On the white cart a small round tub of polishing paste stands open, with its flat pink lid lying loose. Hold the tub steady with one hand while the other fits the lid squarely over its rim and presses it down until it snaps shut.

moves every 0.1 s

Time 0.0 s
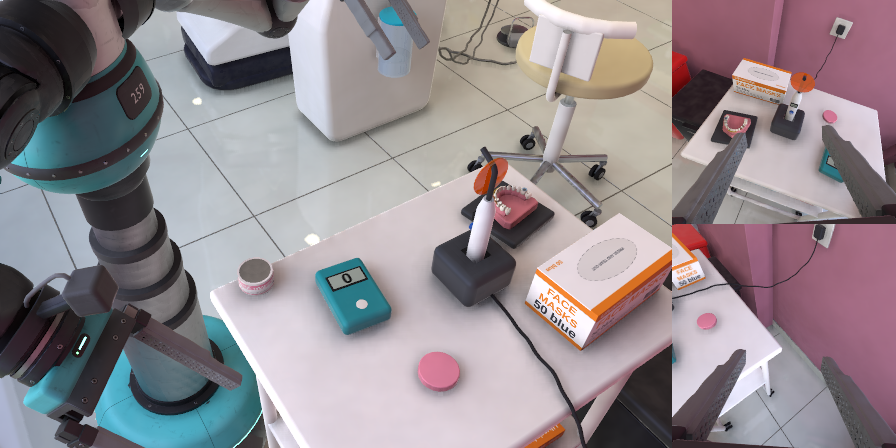C546 R475620306573567489484501401080e380626318 L522609437553559439441474423080e468628505

hold
R501505503500498499500 L499503494501500501500
R503513507501495498500 L497508485503501501500
R504523514501490497500 L495514474505501502500
R504531522502486496500 L494519464506501503500
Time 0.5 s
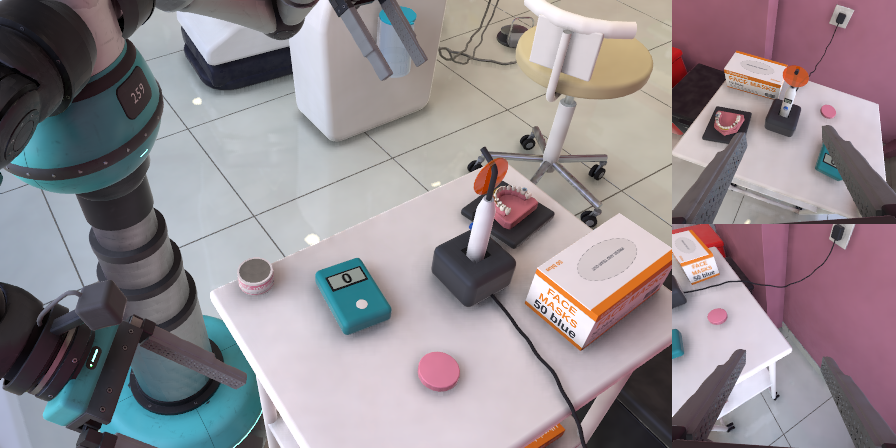C546 R476628311576565498495503400080e378630322 L521613429551564442441477422080e472628503

R503534528502485495500 L494521458507502503500
R501533532502485495500 L495522456507503504500e524503463
R498529536502484495500 L497523456507502504500e523498465
R496526538502484495500 L498524457508502504500e521494469
R493522540502484495500 L499524458508502504500
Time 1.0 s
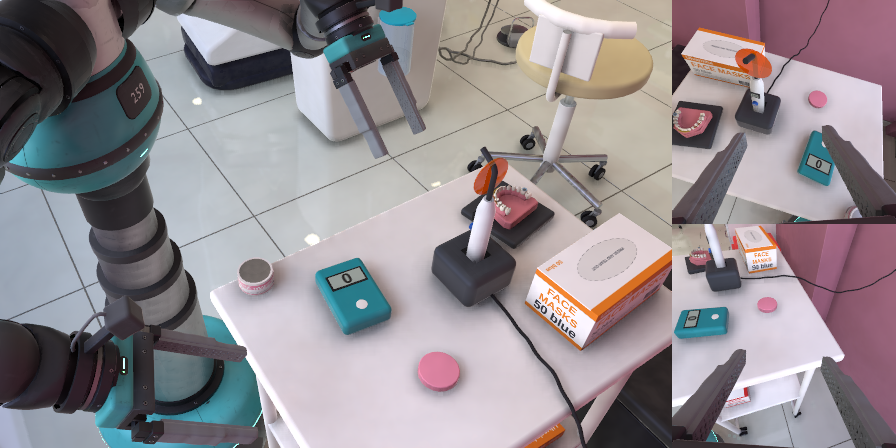C546 R475645330579557523524505403080e372640338 L519626405543575451439484422080e485627485

R492519542502484495500 L500524458507502504500
R491517543502484496500 L502524458507502503500e514493467
R490515543502484495500 L504525459507502503500e513491467
R489513544502484495500 L505526459507502504500
R488512544502484495500 L505527459507502504500
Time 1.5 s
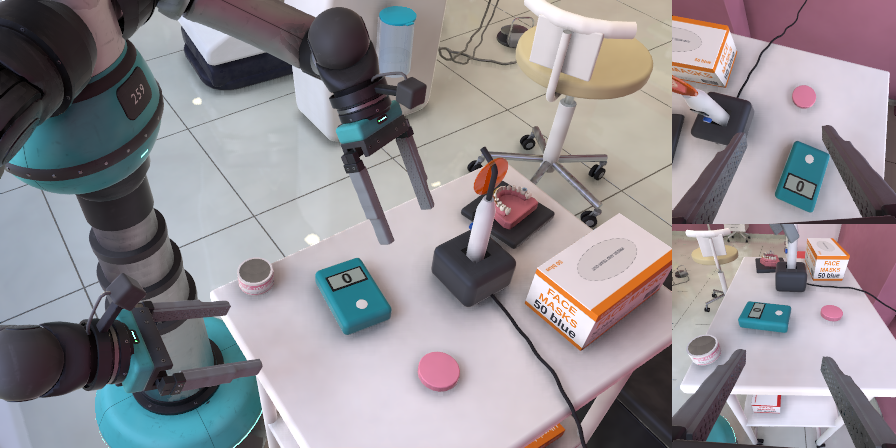C546 R470653354573549548552505415080e366642351 L521640382536585461438491422080e492624465

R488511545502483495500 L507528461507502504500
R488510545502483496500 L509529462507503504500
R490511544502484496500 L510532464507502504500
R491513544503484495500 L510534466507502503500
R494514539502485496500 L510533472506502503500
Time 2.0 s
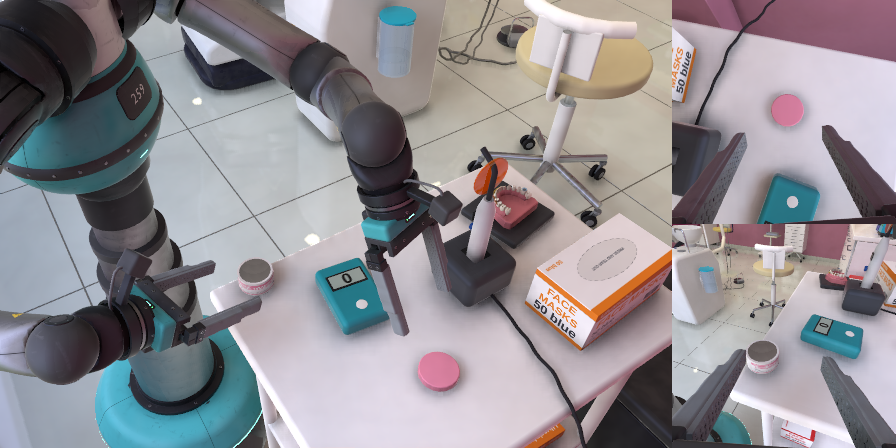C546 R464660378559541570576502435080e364643357 L526658362529592473435498424080e491621443

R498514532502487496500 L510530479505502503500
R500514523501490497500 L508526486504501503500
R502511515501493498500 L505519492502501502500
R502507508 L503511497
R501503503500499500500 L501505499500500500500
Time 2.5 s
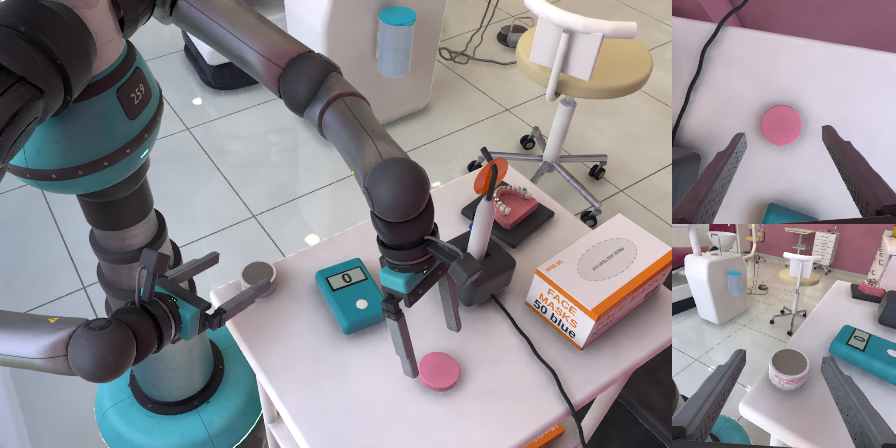C546 R464666387550537578584500446080e368646358 L529668357525594478433500425080e489619432

hold
hold
hold
R501500498
R508501490500501500500 L501504500
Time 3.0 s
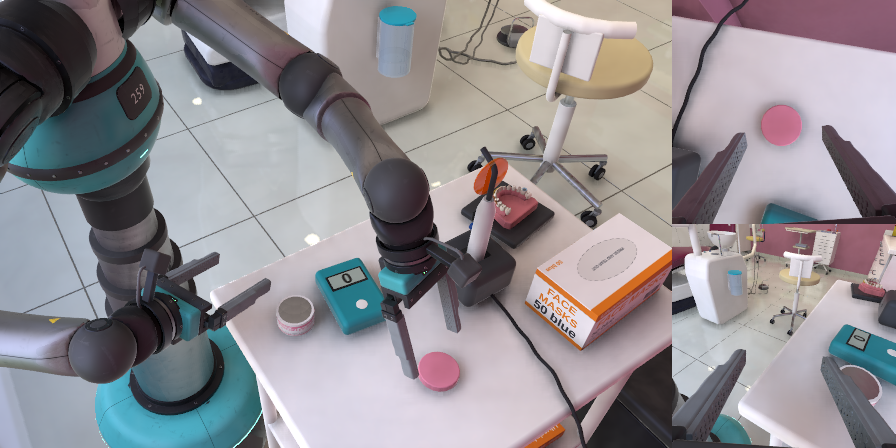C546 R464666387550537578584500446080e368646357 L529668357525594478434500425080e488619432

R516502481500503500500 L503510500499500500500
R523507479500504500500 L504513499499500499500
R525512482500504501500 L505513499499500499500
R521515493500503500500e518509501 L503512498499500499500
R515516503500502500500e512508508 L503511498
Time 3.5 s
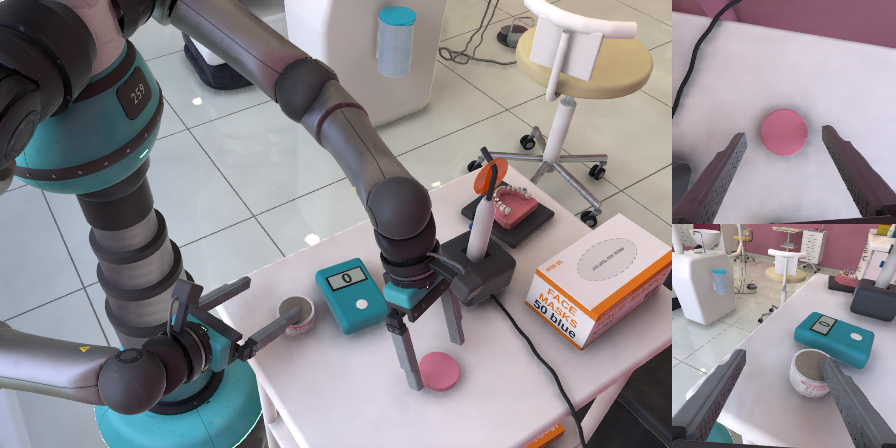C546 R477670379555536575581499441080e378650354 L531675356526593476434500425080e487621432

R509517507 L502509498
R504520506 L503508498
R501521505 L502506498
R499522504 L502504499
R498522502
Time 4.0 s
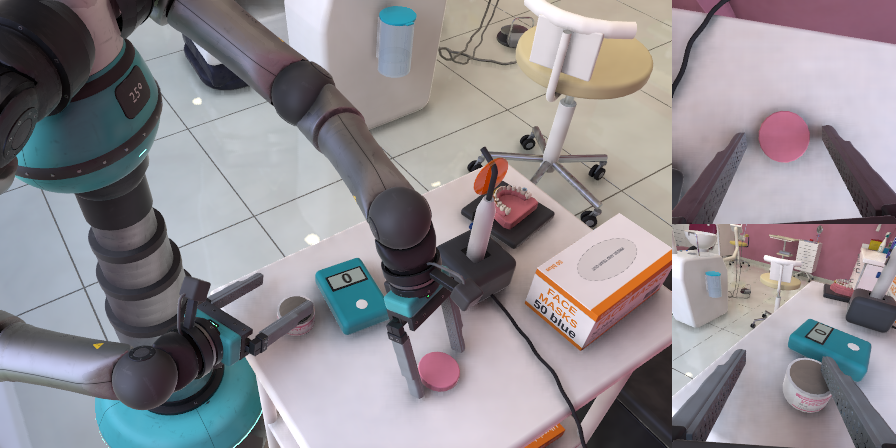C546 R480671382558532575580494441080e380652357 L531678356527593476434500425080e486622431

hold
R497521501499500510460 L501500499500500500460
R497521501499500511460 L502501499500500500460
R495521503500499511460 L501501500500500500460
R492522504500498511460 L500500500500500500460
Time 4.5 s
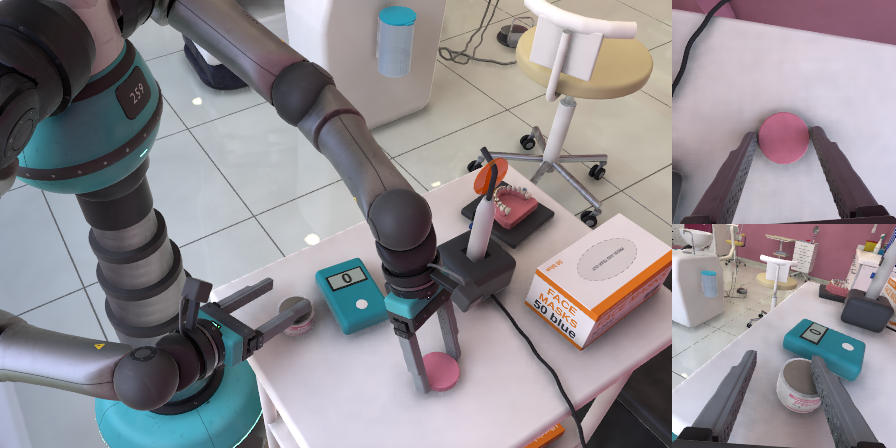C546 R481671381560532574579492439057e380653357 L531678356527593476434500425058e486622431

R491522505500498511460 L501500501500500500460
R492522502499499511460 L501500500500500500490
R492523502499499511461 L501500499500500500490
L501501499500500500490
hold
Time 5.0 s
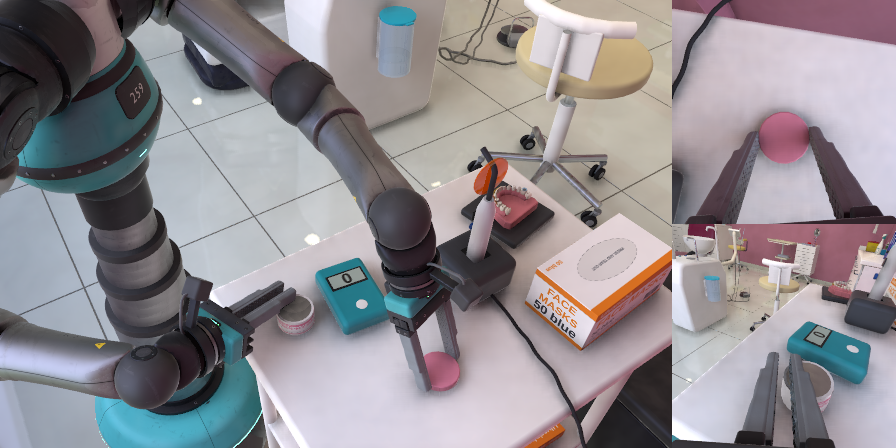C546 R480671382558531575580496440007e380653357 L532678356527593476434500425053e486622431

hold
hold
hold
hold
hold
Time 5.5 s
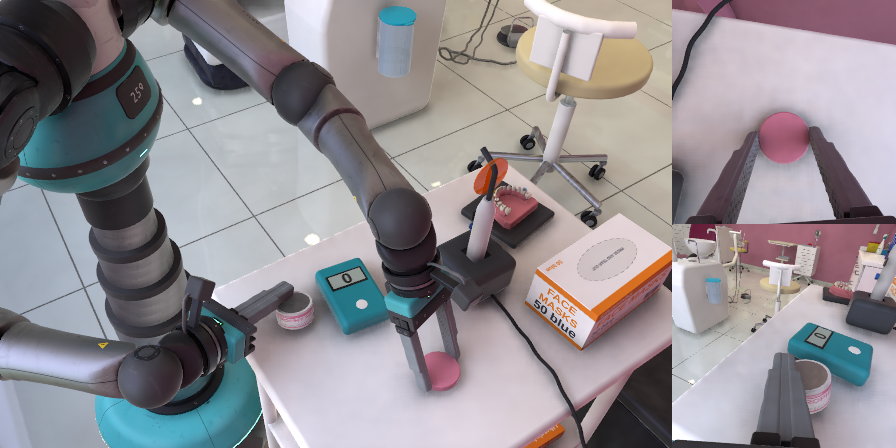C546 R481671383558530576580496440000e381653357 L532678356527593476433500425053e486622431

hold
hold
hold
hold
L501501498
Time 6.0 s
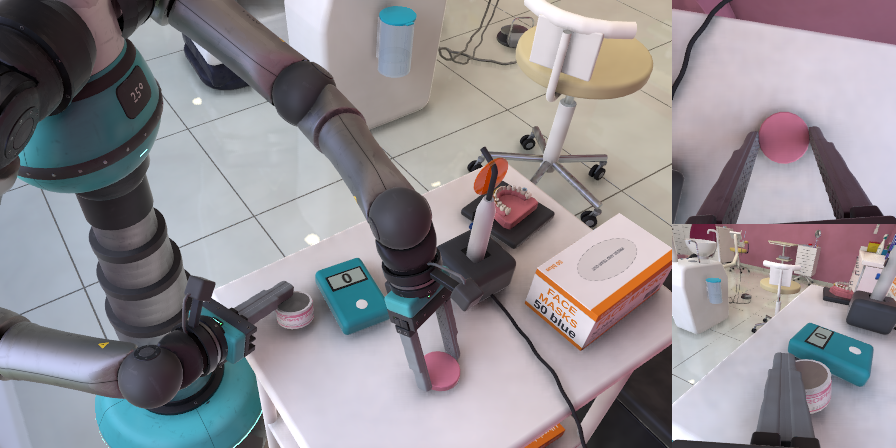C546 R481671383558530576580496440000e381653357 L532678356527593476434500425053e486622431

hold
hold
hold
R493516496
R494508496
R496502496
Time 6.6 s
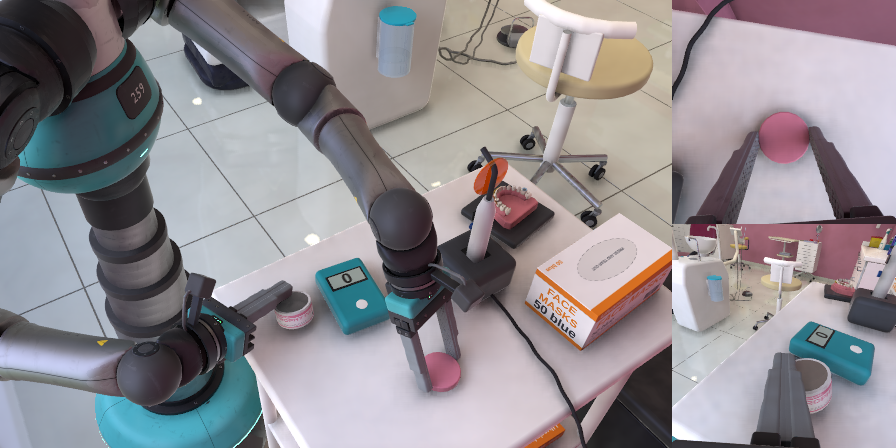C546 R480670383557533575580498440000e381653356 L532678355527593476433500425053e486622430

R499496497497500505540
R501490497498499503540
R500489495499499502540
R500491488499500501540
R500495483499500500540
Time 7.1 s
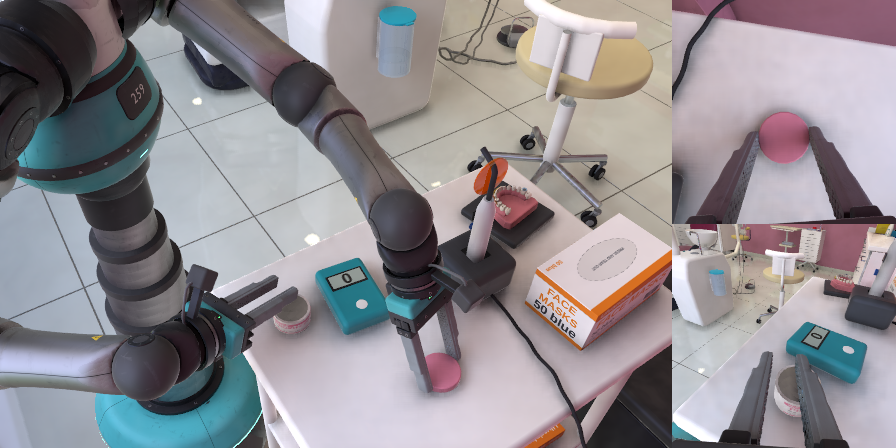C546 R480667380555537575581500441024e382652352 L532678355527593476434500425053e486622430

R500499481500500500540e503499493
R500503482501500500540
R500503487500500500534
R500503492
R500502497
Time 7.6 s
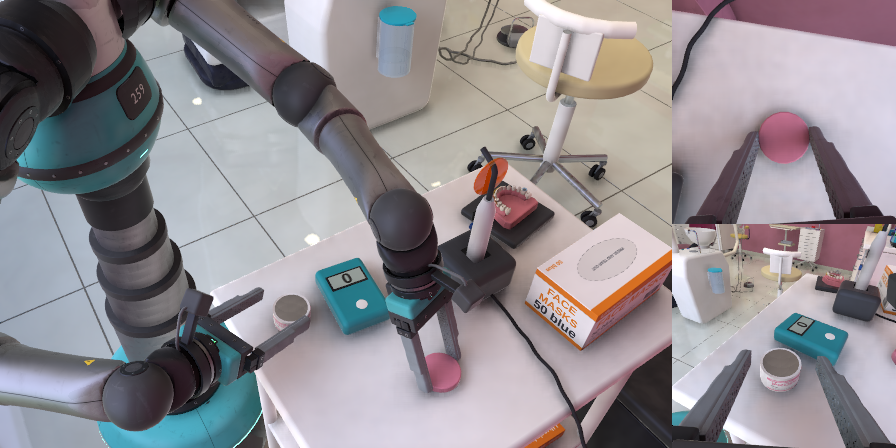C546 R480667371555538575581500441073e383651348 L532678355527593476434500425053e486622430

hold
hold
R501507503
R502514506
R504516509501501500500
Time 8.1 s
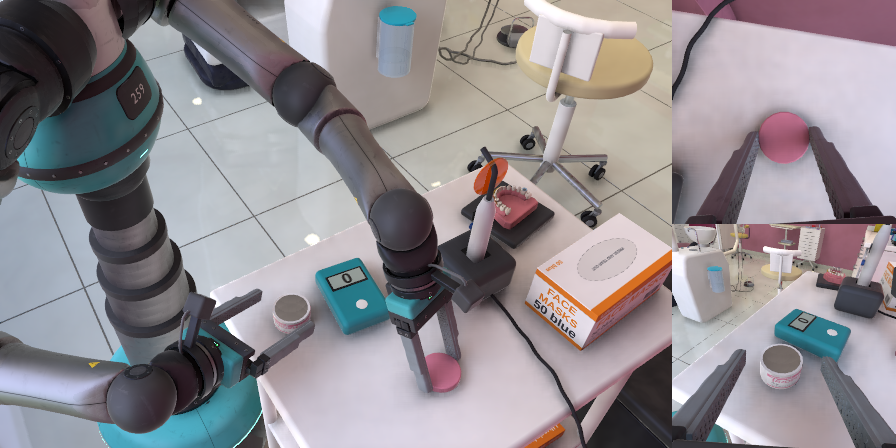C546 R480669372555538575581500441080e383652350 L532678355527593476434500425053e486622430

R505515509
R505514508
R504511507
R503507505
R502504502
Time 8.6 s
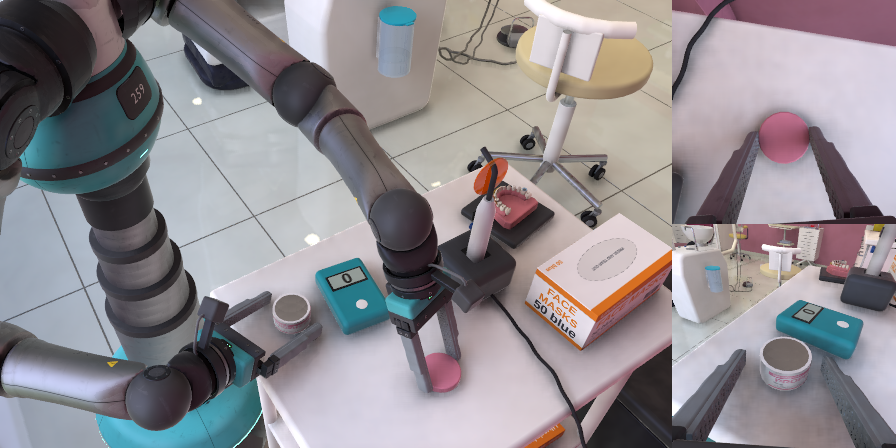C546 R483676376556537574580500440080e385653353 L532678355527593476434500425053e486622430

hold
hold
R500500500500500500460
R500500500500500500460
R500500500500500500460
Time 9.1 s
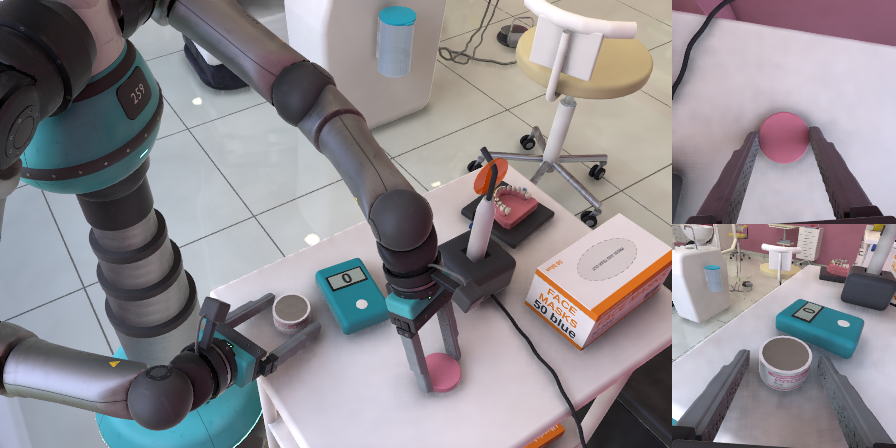C546 R483677377556537574580500440068e385653353 L532678355527593476434500425053e486622430

R500501500500500500460
R500501500500500500460
R500500500500500500460
R500500500500500500490
R500500500500500500490
R500500500500500500490
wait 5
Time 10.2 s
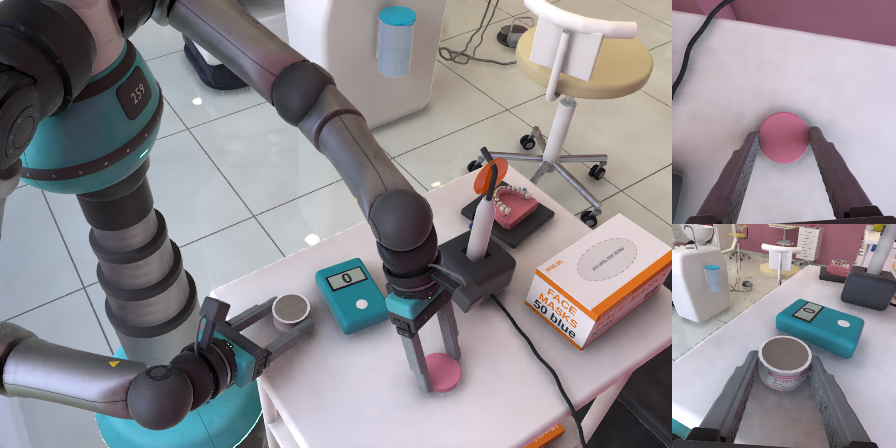C546 R483677377556537574580500440051e385653353 L532678355527593476434500425053e486622430

L500494501
L499486501
L495472502
L488463504500499501500
L477463510e505500513
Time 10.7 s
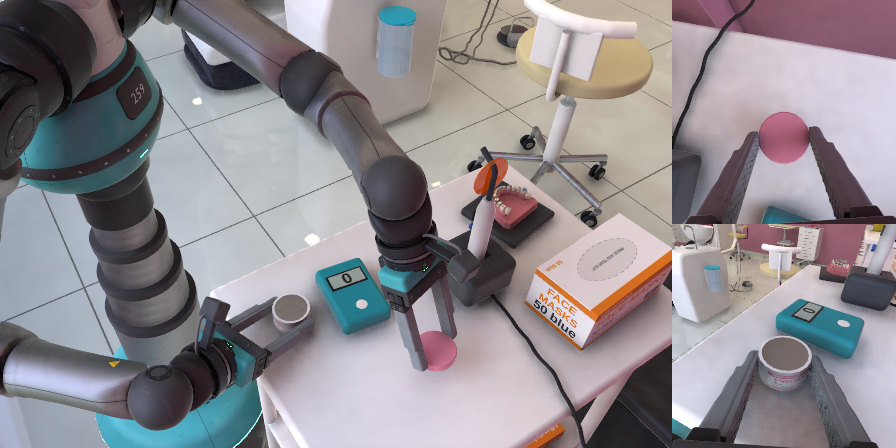C546 R483677377556537574580500440051e385653353 L528665357527593476434499425053e489619433

L468469514500499500500
L461479517e504506519
L456488519501498500500e506502519
L454495520e507498519
L453501519501499501500e508494517
